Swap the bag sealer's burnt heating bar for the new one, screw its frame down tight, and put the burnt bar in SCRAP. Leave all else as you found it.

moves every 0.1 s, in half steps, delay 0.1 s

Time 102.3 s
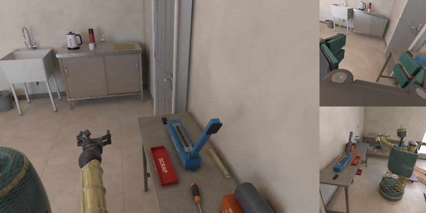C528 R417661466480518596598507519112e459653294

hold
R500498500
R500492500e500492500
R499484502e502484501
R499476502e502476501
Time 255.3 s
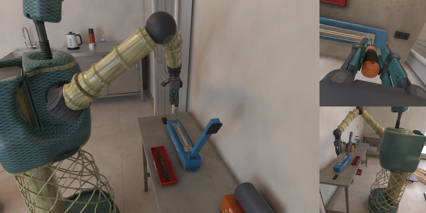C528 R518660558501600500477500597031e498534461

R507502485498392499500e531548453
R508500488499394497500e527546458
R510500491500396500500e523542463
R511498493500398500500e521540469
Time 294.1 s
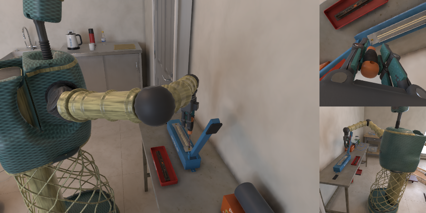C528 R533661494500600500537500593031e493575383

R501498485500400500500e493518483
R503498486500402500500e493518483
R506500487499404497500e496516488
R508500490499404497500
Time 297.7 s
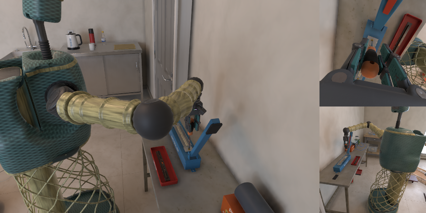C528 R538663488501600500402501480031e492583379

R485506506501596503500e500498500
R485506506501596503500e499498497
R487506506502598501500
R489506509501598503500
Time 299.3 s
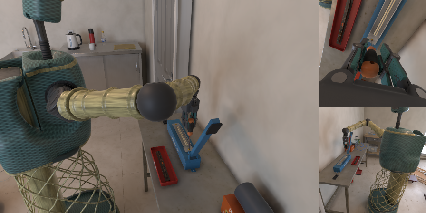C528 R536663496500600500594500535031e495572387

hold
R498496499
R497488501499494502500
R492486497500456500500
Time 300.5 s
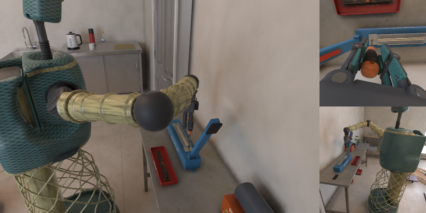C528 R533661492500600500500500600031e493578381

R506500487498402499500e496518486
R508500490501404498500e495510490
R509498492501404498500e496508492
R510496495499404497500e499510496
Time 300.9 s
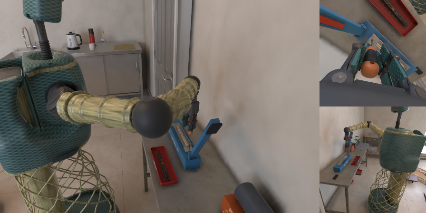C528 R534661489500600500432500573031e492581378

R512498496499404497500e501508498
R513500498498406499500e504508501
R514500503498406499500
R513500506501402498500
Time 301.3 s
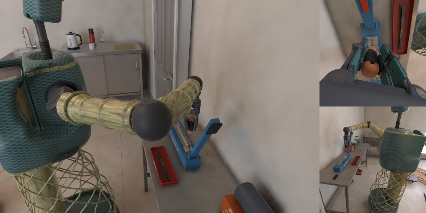C528 R537661488500600500400500509031e492583378

R512498508501400498500
R509498510501402498500e508504509
R508498513501402498500e509502511
R508500513499400497500e510500514
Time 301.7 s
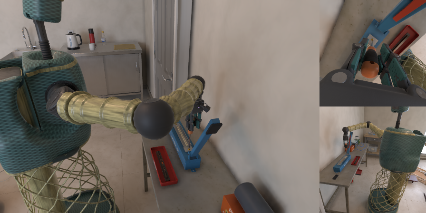C528 R540661490500600500421500438031e493583380

R504498514499400497500e509500511
R501498515500400500500e509502511
R499498516500398500500e509502511
R497498516501398498500e509502511
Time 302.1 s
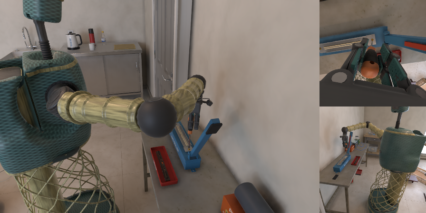C528 R541661492500600500486500401031e495583382

R496500511501424498500e506500508
R499502504500466500500e503502503
R500504500
R500506500
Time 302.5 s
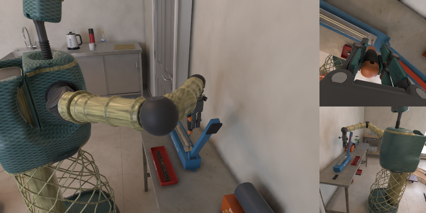C528 R541662495500600501540501408031e497583384

R499508502
R497510501
R499510497500528500500
R501508492502570501500e494506492
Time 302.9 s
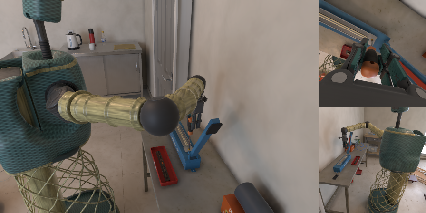C528 R541663495500600500539500408031e497583384

R500506487502596501500e492508487
R498506487502602501500e492508487
R496506486501602503500
R493506489501602503500
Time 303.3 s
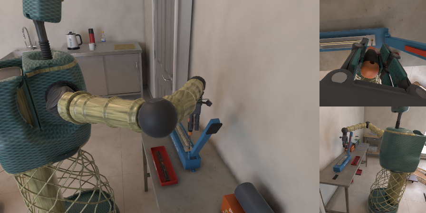C528 R541663492501600500477500403031e496584382

R489506490502600501500
R488506492502600501500e492506487
R488506492503602503500e492508487
R487506496503602503500e493506489
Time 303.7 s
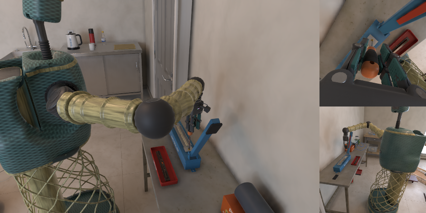C528 R539663489501600499416501445031e494583380

R485506499502598501500
R485506501502596501500
R487506502501598503500
R486506504501598503500e499502497
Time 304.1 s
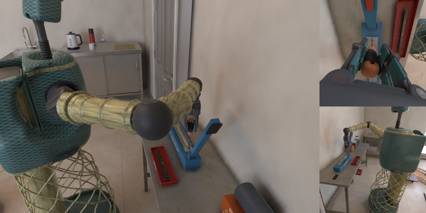C528 R537663488501600500401501517031e492583378

R487506506501596503500
R489506509501596503500
R490506511501598503500
R494506513499600502500e506488513
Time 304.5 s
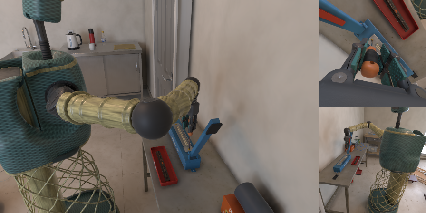C528 R534663490501600500438500579031e492581379

R496506513501600503500e508492515
R497506514501600503500e508490515
R499506515499600502500e509484518
R502506513499602502500e509486518
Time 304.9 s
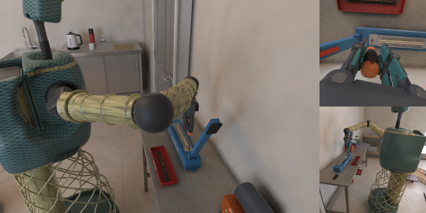C528 R533663492500600500509500600031e493579382

R504506512499602502500e509488518
R507506511499602502500e507484517
R509506510501604503500e506482519
R510506508499592502500e506486515
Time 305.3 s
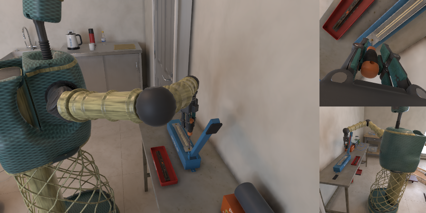C528 R534663495500600500575500566031e495575385

R505506504499552502500
R499506502
R497506501500504500500
hold
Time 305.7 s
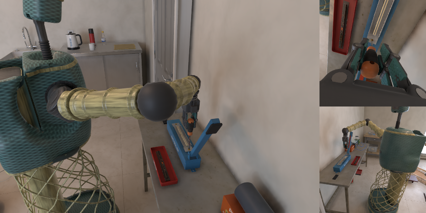C528 R536663496500600500596500529031e495573387

hold
R498496499
R498488499502492501500
R493486496500456500500
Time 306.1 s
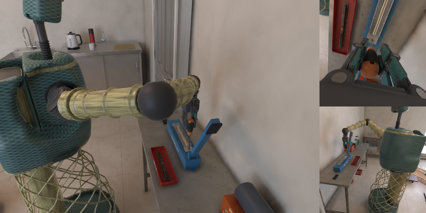C528 R536663497500600500596500528031e495573387

R487490494498416499500e498514489
R487496494498400499500
R491500490500400500500
R494500487500402500500e493518483
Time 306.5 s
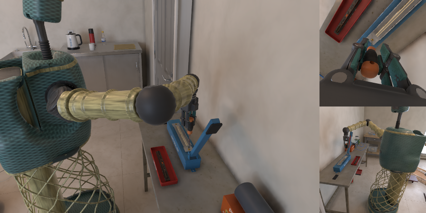C528 R534661495500600500569500573031e494575385

R496500486498402499500e495520484
R498500487499400497500e494518485
R500498487499400497500e493516483
R503498486498402499500e494516485
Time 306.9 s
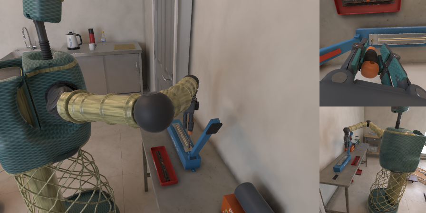C528 R533662492500600500500500600031e493579381

R506498489500402500500
R508500490500404500500
R509498492499404497500
R510498495499404497500e501508498
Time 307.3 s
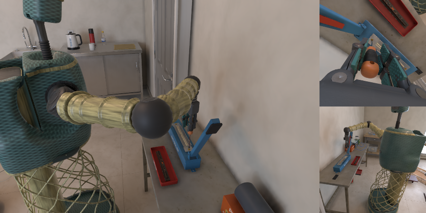C528 R534661489500600500432500573031e492582378

R511498498499404497500e503512499
R513500500501406498500e503510499
R515500501500406500500e504506501
R513498504498404499500e506504506
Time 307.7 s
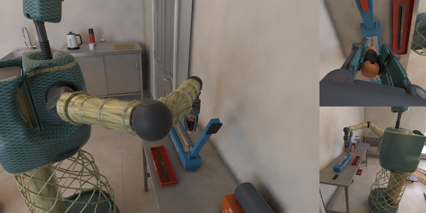C528 R537661488500600500400500509031e492583378

R510498508499400497500
R509498510501400498500
R509498511501400498500
R508498515501400498500e511502512
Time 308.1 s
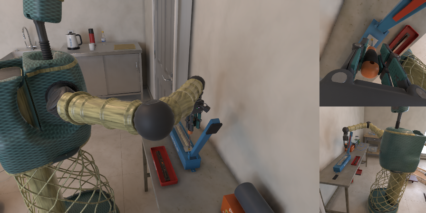C528 R540661489500600500421500438031e493584380

R505498516501400498500e511504512
R501500515500402500500e509502511
R499498515498400499500e509502511
R497498516499398497500e509502511
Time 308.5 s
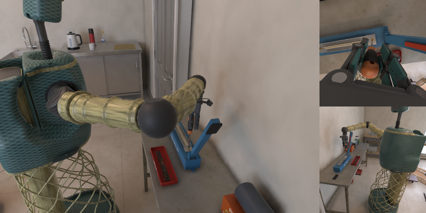C528 R541661493500600501486501401031e495584382

R496500511501424498500
R499502504500466500500
R500504500
R500506500
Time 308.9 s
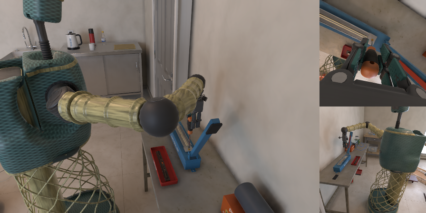C528 R541662495500600500539500408031e497584384

R499508502500500500500
R497510501
R499508497500528500500
R501508492502572501500
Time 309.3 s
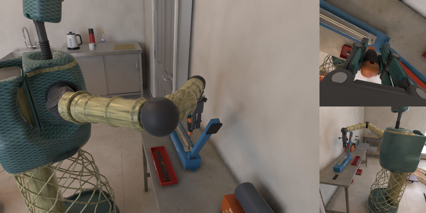C528 R541663495500600500540500408031e497584384

R500506487502596501500e492506487
R498506487502602501500e492508487
R496506486501602503500e492506487
R493506489501600503500e492504487
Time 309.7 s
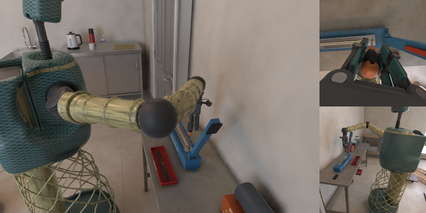C528 R541663492501600500477500403031e496584382

R491506489502600501500e490504486
R489506490502600501500e490504486
R487506494502602501500e491502489
R487506496501600503500e494502492
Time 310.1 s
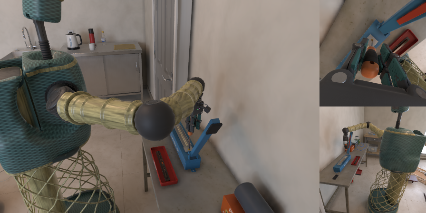C528 R540663489501600500416501445031e494584380

R486506497501598503500
R485506499502598501500
R485506501502598501500
R486506504501596503500e499498502
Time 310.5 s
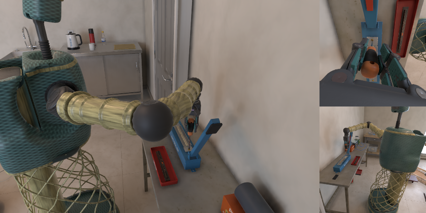C528 R537663488501600500401501517031e492583378

R489506507501596503500e501498503
R490506509501598503500e504496508
R490506511501598503500e505492510
R492506512499598502500e507492511
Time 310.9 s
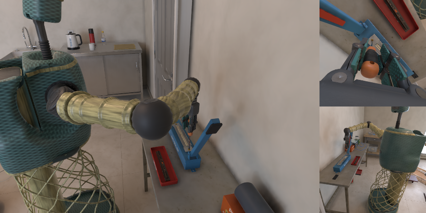C528 R534663490500600500438500579031e492582379

R496506513499600502500
R497506514501602503500
R499506515501602503500e507484517
R502506513499600502500e509488518
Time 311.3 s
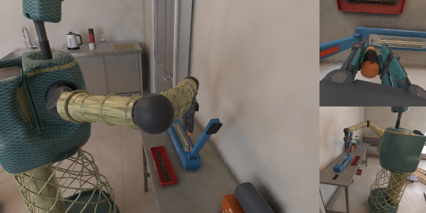C528 R533663492500600500509500600031e493579381

R504506514499600502500e509488518
R507506511499602502500e509488518
R509506510501604503500e507486517
R510506508501592503500e504488512
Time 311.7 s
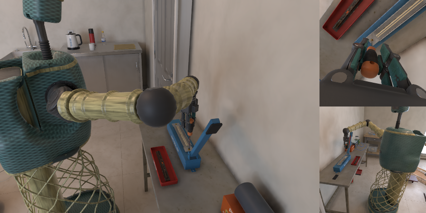C528 R534664495500600500575500566031e495576385

R505506504500552500500
R499506502500518500500
hold
hold
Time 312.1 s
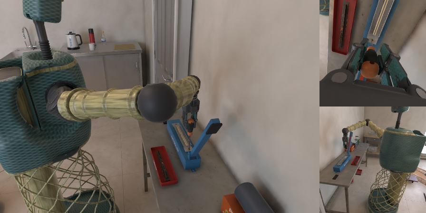C528 R536664496500600500596500528031e496574387

R499496502
R497488501499492502500
R492486497500456500500
R487492494501418498500e494514485
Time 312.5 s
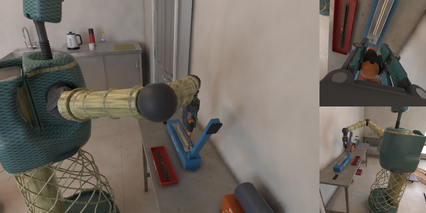C528 R536663496500600500595501530031e495573387

R488496492498402499500e496518482
R491498489498400499500e496518486
R494500487500400500500e493518483
R496498488500400500500e493516483
